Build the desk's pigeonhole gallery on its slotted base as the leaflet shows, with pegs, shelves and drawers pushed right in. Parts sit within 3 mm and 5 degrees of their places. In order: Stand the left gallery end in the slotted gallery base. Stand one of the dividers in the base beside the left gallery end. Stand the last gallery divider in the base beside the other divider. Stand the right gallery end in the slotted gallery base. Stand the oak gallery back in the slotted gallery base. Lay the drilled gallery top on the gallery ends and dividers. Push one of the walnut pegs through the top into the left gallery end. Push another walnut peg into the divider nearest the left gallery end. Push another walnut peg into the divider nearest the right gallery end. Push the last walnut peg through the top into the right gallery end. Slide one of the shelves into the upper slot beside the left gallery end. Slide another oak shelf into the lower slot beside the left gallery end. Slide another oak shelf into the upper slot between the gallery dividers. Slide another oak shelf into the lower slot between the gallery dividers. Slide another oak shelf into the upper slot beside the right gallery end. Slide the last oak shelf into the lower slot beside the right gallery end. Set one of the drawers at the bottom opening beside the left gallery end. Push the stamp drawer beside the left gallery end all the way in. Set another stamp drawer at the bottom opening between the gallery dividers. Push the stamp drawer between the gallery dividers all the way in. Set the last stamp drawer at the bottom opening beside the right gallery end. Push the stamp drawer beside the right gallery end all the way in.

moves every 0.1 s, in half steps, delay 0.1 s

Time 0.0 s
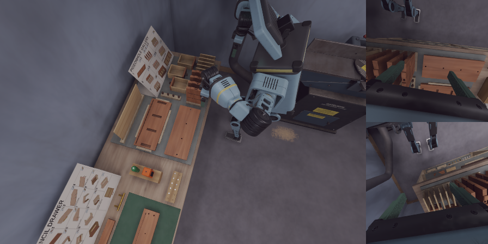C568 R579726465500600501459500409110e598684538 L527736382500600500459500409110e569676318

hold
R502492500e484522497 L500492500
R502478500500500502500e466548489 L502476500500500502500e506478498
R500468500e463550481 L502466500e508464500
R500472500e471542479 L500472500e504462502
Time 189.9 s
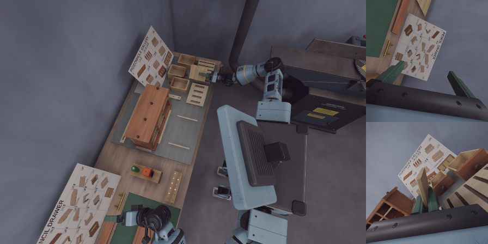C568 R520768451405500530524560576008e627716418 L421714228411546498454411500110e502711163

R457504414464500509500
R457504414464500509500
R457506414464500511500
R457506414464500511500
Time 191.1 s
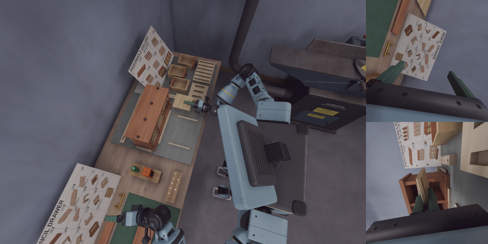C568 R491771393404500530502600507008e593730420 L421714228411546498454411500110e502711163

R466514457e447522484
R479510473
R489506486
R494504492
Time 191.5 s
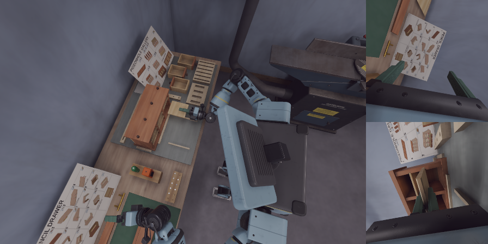C568 R484774383405500530500600501008e581735416 L421714228411546498454411500110e502711163

hold
hold
hold
R490498502498498500500
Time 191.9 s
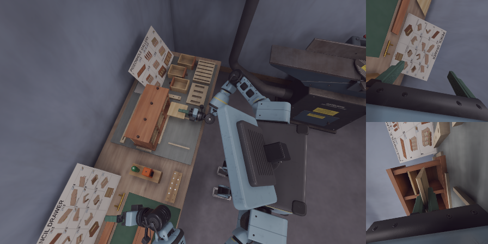C568 R483775382405500530500600501008e579736416 L421714228411546498454411500110e502711163

R480496503
R478498505
R480500505
R484500505
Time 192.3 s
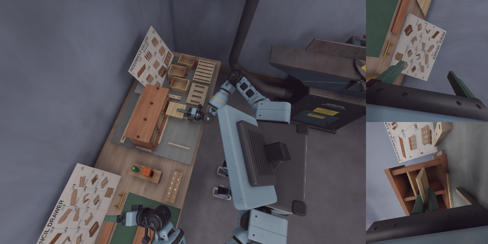C568 R480775382404500529500600500008e578736415 L421714228411546498454411500110e502711163

R490498504
R494498502
R498500500
hold
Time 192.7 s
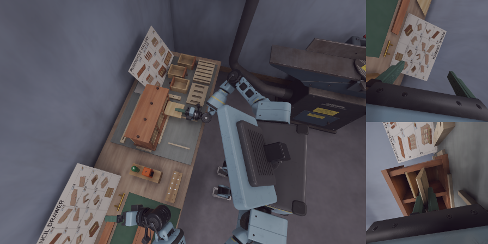C568 R477774383404501529501600500008e577736415 L421714228411546498454411500110e502711163

hold
R490500502
R480500507
R466500511e478494493
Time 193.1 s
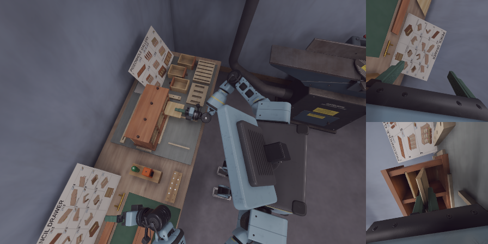C568 R476775383404500529500600500008e576736415 L421714228411546498454411500110e502711163

R454500514
R447500516
R447500516
R449500516
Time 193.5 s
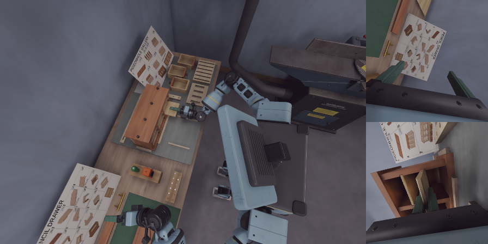C568 R467775386404500529500600500008e571735413 L421714228411546498454411500110e502711163

R450500514
R452500514e469496487
R458500514
R468500509
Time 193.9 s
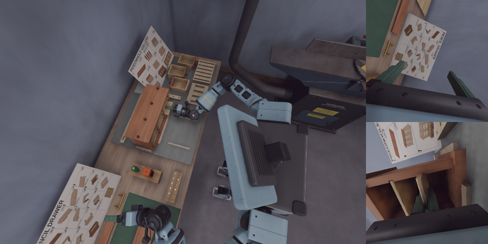C568 R456775390404500529500600500008e565736410 L421714228411546498454411500110e502711163

R478500507
R488500502
R494500502
hold
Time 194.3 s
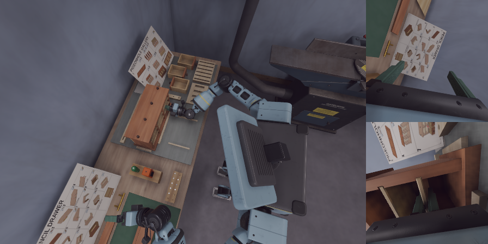C568 R450775391404500529500600500008e561736408 L421714228411546498454411500110e502711163

hold
R500500500
hold
R500500500500500500510
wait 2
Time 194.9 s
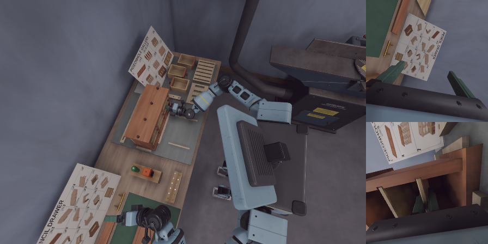C568 R450775391404500529500600500008e561736408 L421714228411546498454411500110e502711163

hold
hold
R510500498
R526500493
R551500484
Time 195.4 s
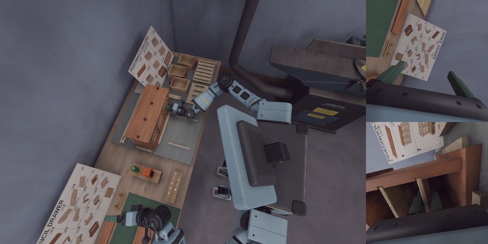C568 R451775391404500529500600500018e562736408 L421714228411546498454411500110e502711163

R571498481e541494522
R586488491e555484530
R592474503500500500513e569476533
R585470515496504490500
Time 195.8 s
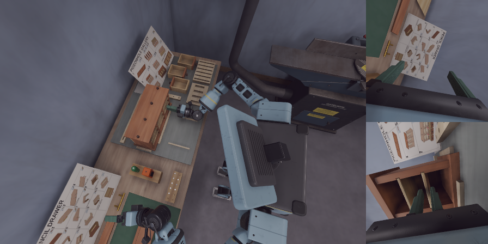C568 R465774388404500529501600500018e571734413 L421714228411546498454411500110e502711163

R573472525491508480500
R557480526487510474500
R545486522487510470500
R539488521487512468500
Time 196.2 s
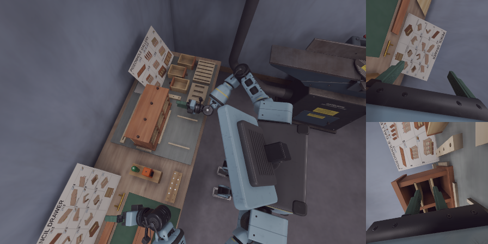C568 R482768393407515533513599493031e586727419 L421714228411546498454411500110e503711163

R539486521485512469500
R541488520485512469500
R543488520485512469500
R541488520485512467500
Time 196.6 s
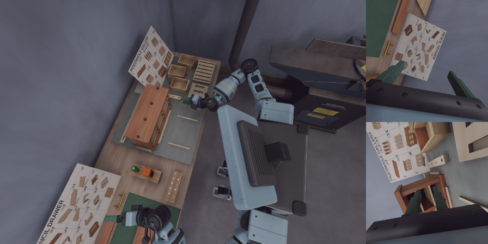C568 R491765397417540538535592481031e595720421 L421714228411546498454411500110e503711163

R541488520485512467500
R541490522485512469500
R539492525485512469500
R533498531483512471500
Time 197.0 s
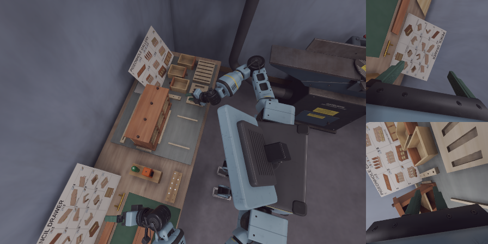C568 R500762402433563539553578467031e601715422 L421714228411546498454411500110e503711163

R527504535479512471500
R521506539477512473500
R520510541477512473500
R518512543477512473500e492488500
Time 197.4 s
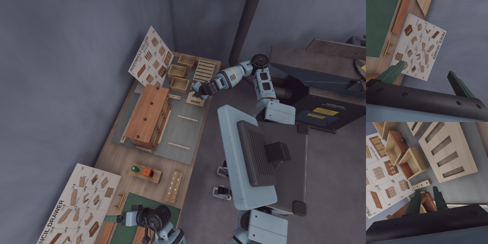C568 R506763410452581534564559451031e604713422 L421714228411546498454411500110e503711163

R518512545477512473500
R518508545477512475500
R518510543477512475500
R516510543477512473500
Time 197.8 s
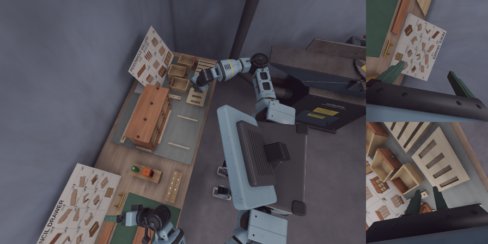C568 R511765420472594521569535436031e602711422 L421714228411546498454411500110e502711163

R516508543479510475500
R516508539481510477500
R513506534483510479500
R509504524487506484500
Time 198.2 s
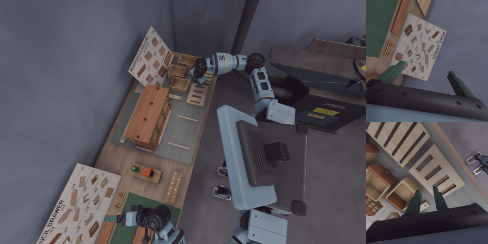C568 R514767429492599507567510427031e596710422 L421714228411546498454411500110e502711163

R507502514494504492500
R502500506498502496500
hold
hold
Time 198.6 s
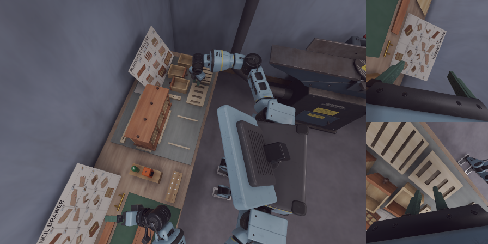C568 R516767433500600500565500424031e592710421 L421714228411546498454411500110e502711163

hold
B501498501
B503493506
R500502502 B507485512
B511478517
